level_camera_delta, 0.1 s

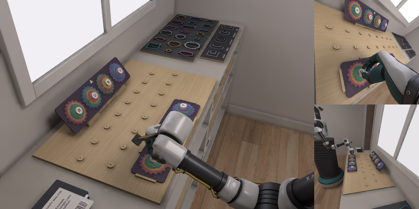R 6 686 633, -1 100 0, -38 0 92, 7, tips 15 36 124, 24 58 126, 6 58 125, -10 40 66, -21 39 59. Base. Camera 756, 1 61 79, 100 -2 0

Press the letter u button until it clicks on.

R516496539500500500501t500499500i500500500m500500500r500500500l500500500 B500500500
